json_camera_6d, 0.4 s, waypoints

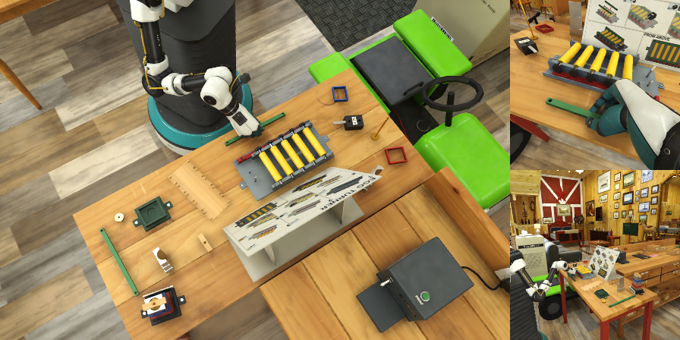R 16 -153 1452, 40 8 91, 51 81 -29, 2, tips 16 34 125, 16 58 125, 6 43 74, -10 41 66, -21 39 59. Base. Camera 1315, 3 -36 -93
{"arm": {"position": [0.016, -0.153, 1.452], "rotation": [0.761, -0.582, -0.285, 0.510, 0.809, -0.290], "gripper": 0.002, "thumb": [0.016, 0.034, 0.125], "index": [0.016, 0.058, 0.125], "middle": [0.006, 0.043, 0.074], "ring": [-0.010, 0.041, 0.066], "little": [-0.021, 0.039, 0.059]}, "base": [0.000, 0.000, 0.000]}

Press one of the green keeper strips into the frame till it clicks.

{"arm": {"position": [0.017, -0.156, 1.443], "rotation": [0.761, -0.583, -0.285, 0.510, 0.809, -0.291], "gripper": 0.000, "thumb": [0.016, 0.041, 0.122], "index": [0.017, 0.052, 0.123], "middle": [0.006, 0.043, 0.069], "ring": [-0.010, 0.041, 0.061], "little": [-0.021, 0.040, 0.055]}, "base": [0.000, 0.000, 0.000]}
